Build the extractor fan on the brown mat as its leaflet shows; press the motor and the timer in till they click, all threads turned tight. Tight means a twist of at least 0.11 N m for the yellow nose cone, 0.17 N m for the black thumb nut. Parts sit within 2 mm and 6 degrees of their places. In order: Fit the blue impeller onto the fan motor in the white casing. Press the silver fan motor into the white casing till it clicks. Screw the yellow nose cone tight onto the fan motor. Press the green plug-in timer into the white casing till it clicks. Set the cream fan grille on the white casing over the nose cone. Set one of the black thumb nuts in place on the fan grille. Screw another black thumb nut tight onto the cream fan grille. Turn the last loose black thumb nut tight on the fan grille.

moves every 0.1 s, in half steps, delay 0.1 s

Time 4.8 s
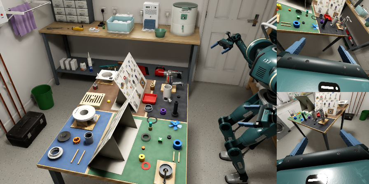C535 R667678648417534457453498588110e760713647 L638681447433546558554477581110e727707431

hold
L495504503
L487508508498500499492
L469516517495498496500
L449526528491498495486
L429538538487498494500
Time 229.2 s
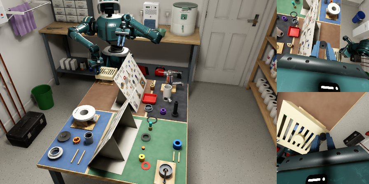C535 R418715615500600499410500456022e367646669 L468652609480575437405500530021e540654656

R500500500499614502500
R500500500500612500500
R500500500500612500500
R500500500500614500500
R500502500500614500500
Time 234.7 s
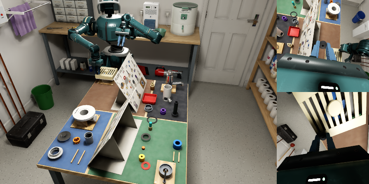C535 R418715615499600499580500440023e366651669 L468652609480575437405500530021e540654656

R500502500500612500500
R500502500499612502500
R500502500499614502500
R500502500500612500500e501484503
R500502500500612500500
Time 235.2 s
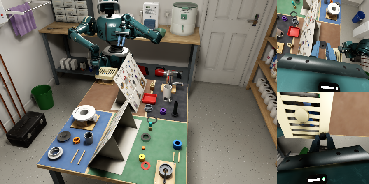C535 R418715615499600500486500401023e367648669 L468652609480575437405500530021e540654656

R500502500499614502500
R500502500499612502500
R500502500497612501500
R500502500497614501500
R500502500500614500500
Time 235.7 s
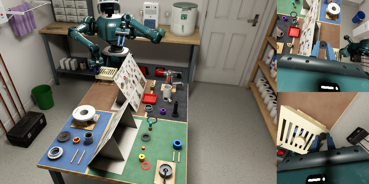C535 R418715615500600499406499467023e367646669 L468652609480575437405500530021e540654656

R500502500500612500500
R500502500499612502500
R500502500499614502500
R500502500499614502500
R500502500499612502500
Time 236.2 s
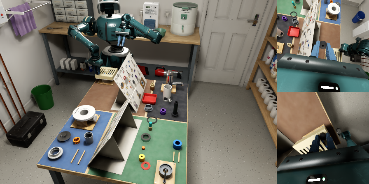C535 R418715615500600499426500567023e368643669 L468652609480575437405500530021e540654656

R500502500499612502500
R500502500500612500500
R500502500500614500500e512482502
R500504500500612500500
R500504500499594502500
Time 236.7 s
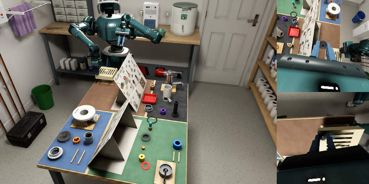C535 R418715615499600499524501597023e371639670 L468652609480575437405500530021e540654656

R500504500499552502500
hold
hold
R500500500500500500500
hold
hold
